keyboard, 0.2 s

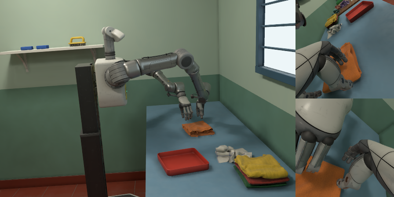R 334 601 1997, 0 100 -5, -3 5 100, 55, tips 13 15 134, 25 86 135, 6 87 135, -12 87 132. L 221 602 1984, 2 100 -7, -31 7 95, 55, tips 13 -15 134, 25 -86 135, 7 -86 135, -11 -87 131. Base. Camera 1482, -2 22 98, 100 7 0

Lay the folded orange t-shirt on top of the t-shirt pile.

R> f15 w1 L> d1 f15 k1
